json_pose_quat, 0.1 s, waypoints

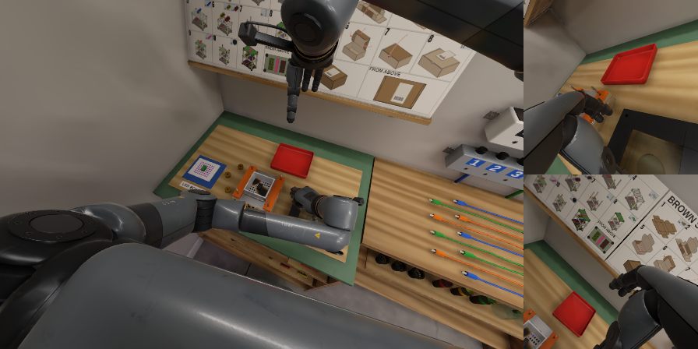R 503 49 454, 0 0 -100, 100 0 0, 96, tips 17 -13 122, 29 106 123, 6 107 125, -18 107 121. L 432 -52 89, 0 0 -100, -71 -71 0, 96, tips 17 11 123, 29 -104 124, 6 -105 125, -13 -40 66. Base. Head 16 56. Camera 118 19 712, 54 15 -83, 28 -96 0
{"right": {"position": [0.503, 0.049, 0.454], "rotation": [0.000, -0.707, -0.707, 0.000], "gripper": 0.096, "thumb": [0.017, -0.013, 0.122], "index": [0.029, 0.106, 0.123], "middle": [0.006, 0.107, 0.125], "ring": [-0.018, 0.107, 0.121]}, "left": {"position": [0.432, -0.052, 0.089], "rotation": [0.002, 0.924, -0.383, 0.001], "gripper": 0.096, "thumb": [0.017, 0.011, 0.123], "index": [0.029, -0.104, 0.124], "middle": [0.006, -0.105, 0.125], "ring": [-0.013, -0.040, 0.066]}, "base": [0.000, 0.000, 0.000], "head": [0.279, 0.977]}

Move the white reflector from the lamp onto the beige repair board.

{"left": {"position": [0.449, 0.007, 0.097], "rotation": [0.000, 0.957, -0.289, -0.002], "thumb": [0.017, 0.013, 0.122], "index": [0.029, -0.106, 0.124], "middle": [0.006, -0.107, 0.125]}, "base": [0.000, 0.000, 0.001], "head": [0.292, 0.973]}
